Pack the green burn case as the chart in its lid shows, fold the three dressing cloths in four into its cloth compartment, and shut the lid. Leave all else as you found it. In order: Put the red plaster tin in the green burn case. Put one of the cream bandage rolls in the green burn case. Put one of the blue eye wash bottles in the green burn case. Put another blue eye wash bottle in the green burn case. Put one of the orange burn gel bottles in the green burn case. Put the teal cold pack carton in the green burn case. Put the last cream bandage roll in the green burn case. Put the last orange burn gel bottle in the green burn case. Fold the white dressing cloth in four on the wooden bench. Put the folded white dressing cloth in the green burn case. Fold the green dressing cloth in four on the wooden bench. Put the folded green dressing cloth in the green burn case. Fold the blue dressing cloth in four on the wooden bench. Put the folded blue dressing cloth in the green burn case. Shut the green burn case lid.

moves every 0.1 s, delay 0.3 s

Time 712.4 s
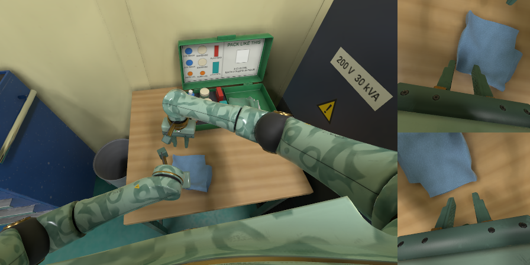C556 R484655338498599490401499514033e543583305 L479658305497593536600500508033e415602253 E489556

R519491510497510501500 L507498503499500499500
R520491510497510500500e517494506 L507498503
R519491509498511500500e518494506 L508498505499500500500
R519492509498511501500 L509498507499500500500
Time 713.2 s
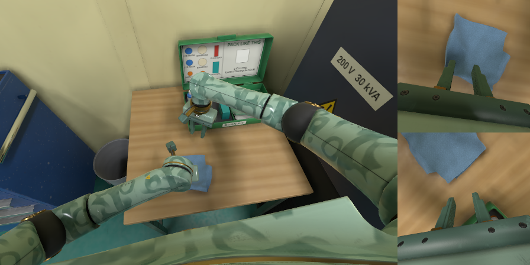C556 R500647346492598485410499544033e558580310 L485656309497594534600500508033e421603257 E489556

R518495509497511502500 L514501516498500499500
R518495509497511502500 L514501516498500499500
R517495508498511502500 L514501515498500499500
R518495509498511502500 L514501515497500500500
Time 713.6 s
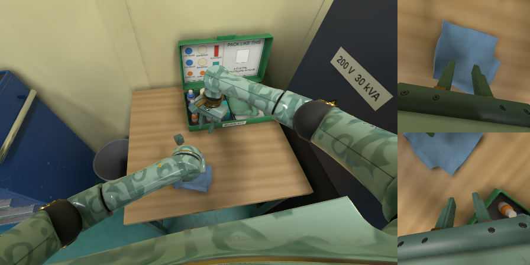C556 R507645350486597482418499558033e565579310 L491657315497595531600500508033e428601262 E489556

R517495509497510502500 L514501515
R517495509497510501500 L514501515498500500500
R515495508498509501500 L512502514498500499500
R512496506499507501500 L511503513498500499500
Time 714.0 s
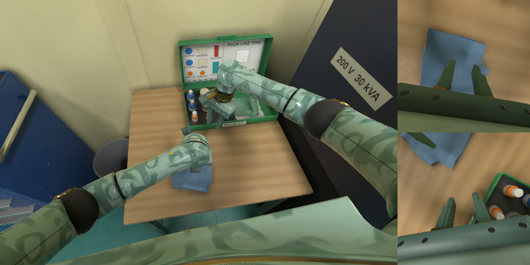C556 R516643355480596481430499571033e571578310 L497658322497596527600500508033e438598268 E489556

R508497504499505501500 L509504511498500499500
R505498502499503501500 L507505510497500500500
L505506510497500500500
L505507508
